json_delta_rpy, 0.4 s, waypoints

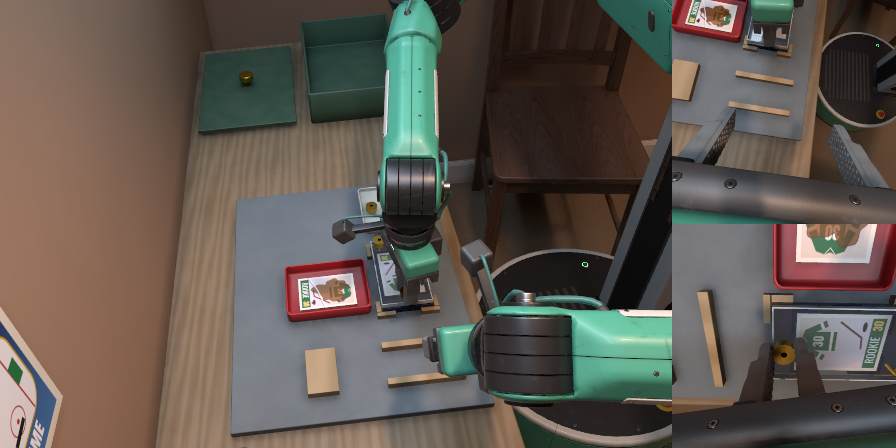R 524 236 850, 0 0 -100, 13 -99 0, 20. L 494 425 976, -3 -61 -79, -100 6 -1, 90. Camera 680 830 1603, -7 -71 -70, -99 15 -6

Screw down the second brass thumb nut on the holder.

{"right": {"position": {"x": -0.1, "y": -1.4, "z": -0.2}, "rotation": {"roll": -0.1, "pitch": 0.0, "yaw": -51.2}, "grip": 0.00}, "left": {"position": {"x": -0.2, "y": -0.1, "z": 0.1}}}
